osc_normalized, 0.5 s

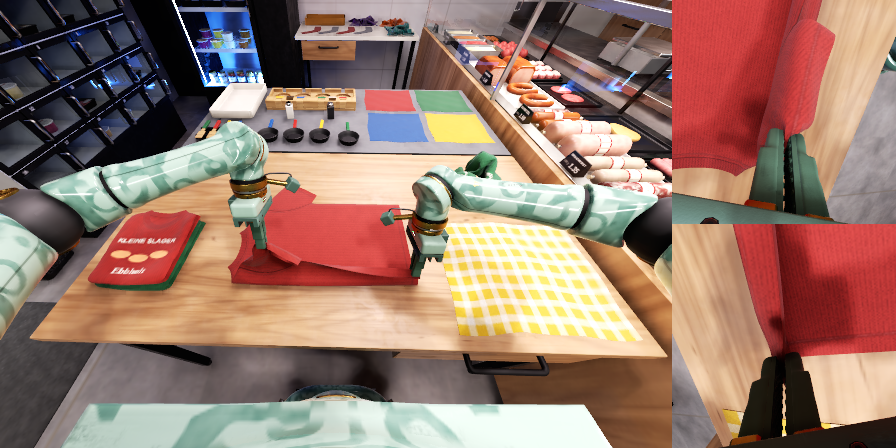R 398 -191 858, -33 1 -94, 94 -2 -33, 5. L 435 172 921, -36 0 -93, -93 0 36, 4. Base. Head 0 52. Camera 148 0 1351, 62 0 -78, 0 -100 0

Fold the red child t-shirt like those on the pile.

[0.088, -0.002, -0.061, 0.001, 0.131, -0.001, 0.89, 0.277, 0.000, -0.227, 0.011, 0.113, 0.000, 0.99, 0.000, 0.000, 0.000, 0.000, 0.000]
